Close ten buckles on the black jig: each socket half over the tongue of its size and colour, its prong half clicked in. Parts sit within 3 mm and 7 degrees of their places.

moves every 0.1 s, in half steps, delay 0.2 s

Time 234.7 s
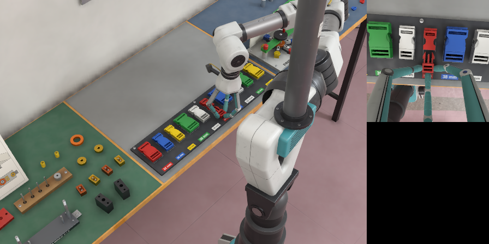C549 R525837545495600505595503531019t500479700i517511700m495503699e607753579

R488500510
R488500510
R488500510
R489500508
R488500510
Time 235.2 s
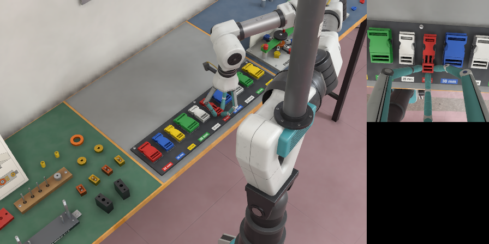C549 R523837547495600505595503531019t500479700i517511700m495503699e606754580

R488500510
R488500510
R489500508
R489500508
R488500510
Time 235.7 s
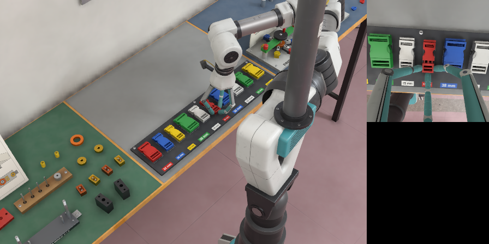C549 R521837550495600505595503531019t500479700i517511700m495503699e605754580

R488500510
R488500510
R500498498t500501499i502497499
Rt500501498i504495498m502498499
Rt500502497i507492498m504497499
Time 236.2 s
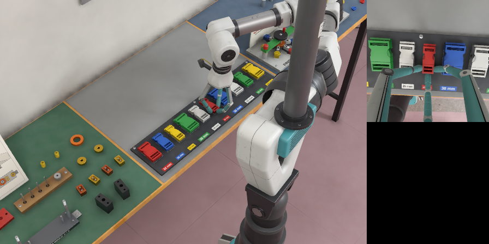C549 R519837551495600505595503531019t500480700i515513700m493504700e604755580

R501498496t500504497i506491498m505497499
Rt500505498i502491499
Rt500507500i497492500
hold
R503498494
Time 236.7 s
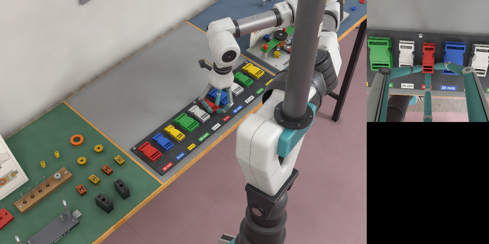C549 R520837551495600505595503531021t500479698i523509699m495503700e604754580

R505500493
R505500493
hold
Rt500502500i490503499m498501500
Rt500503500i484504498m496502500
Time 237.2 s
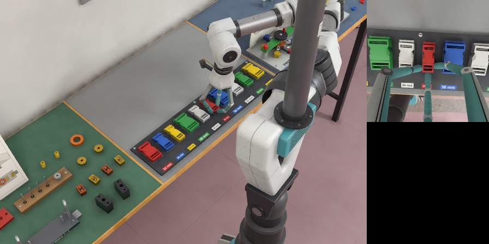C549 R520837550495600505595503531021t500479700i523508700m496502700e605754580

Rt500504499i480505496m495502499
Rt500505499i484499496m497501500
Rt500491499i498503498m500500501
Rt500489499i513501501m502499501
Rt500488499i522497503m504499501
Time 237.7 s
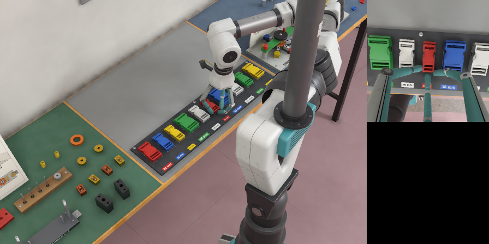C549 R520838550495600505595503531018t500480700i505516697m492504699e605754580

Rt500497500i515499502m504499500
Rt500502502i503500501m505499500
Rt500505503i497501500m503500500
Ri496500500m499500500
Rt500501500m496501500
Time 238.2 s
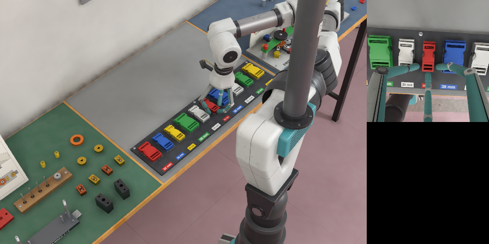C549 R520838550495600505595503531028t500470700i523516700m497502700e605754580

Rt500500498
Rt500500497
R501498496
Rt500499500
Rt500499501m498502500
Rm498502501
Rt500500501m498502501
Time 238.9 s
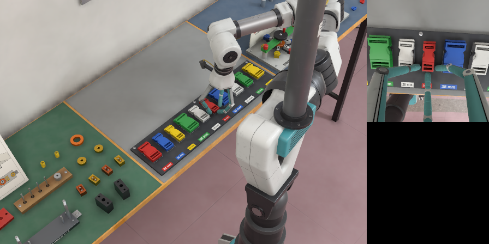C549 R520838550495600505595503531027t500472699i520515700m494503699e605754580

R503498494m500501501
R505498493m500500501
hold
Rm500500501
Rm499500501
Rm498500501
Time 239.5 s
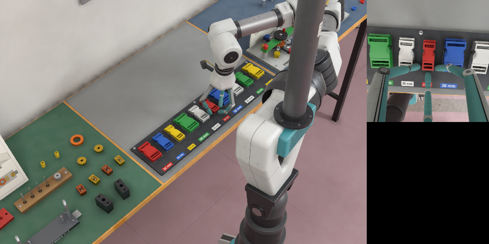C549 R521837549495600505595503531027t500472700i520515700m495503700e605754580

Rm497500500
Rm496501500
R501492496m495501500
R503478492m496502500
R505456493498502500500m499501500
R503432494498502498500t500501500i501499500m503500500
R500410498496504497500i502499500
R496392499497504495500t500501499i502498500m503499500
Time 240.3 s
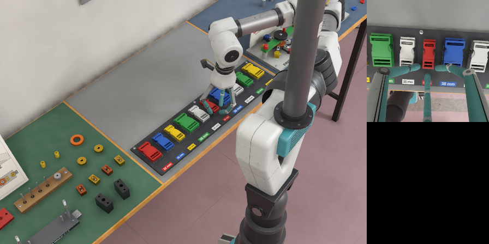C549 R521835549495600505595503531030t500472700i520515700m491504700e606753580

R494380501497504495500
R491376505497504495500i501499500
R491384507497504495500
R489398508497504495500
R488420510497504495500
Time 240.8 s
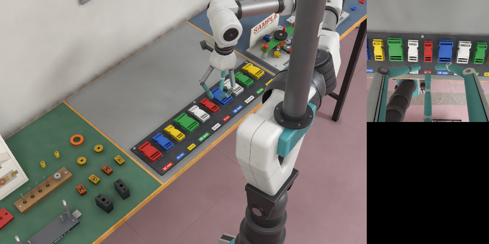C549 R521814549497600503596502528027t500473699i522513700m494503700e604749581

R484446512497504495500
R486468512
Re500492502
hold
hold
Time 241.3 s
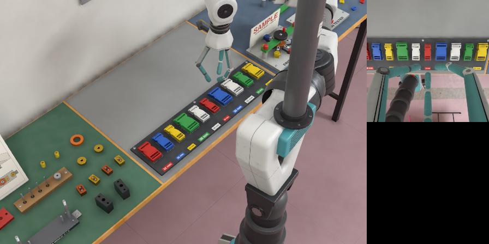C549 R518799552500600500597500526027t500473699i523513700m495503700e598746583

hold
hold
hold
hold
hold
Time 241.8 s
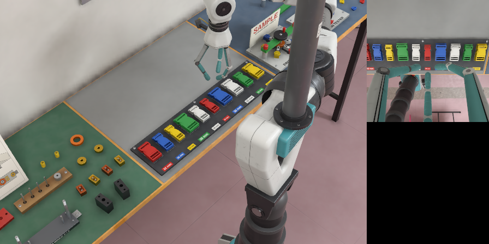C549 R518799552500600500597500526027t500473699i523513700m495503700e598745583

hold
hold
hold
hold
hold
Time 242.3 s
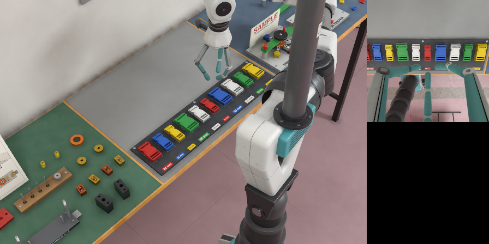C549 R518799552500600500597500526027t500473699i523513700m495503700e598745583

done
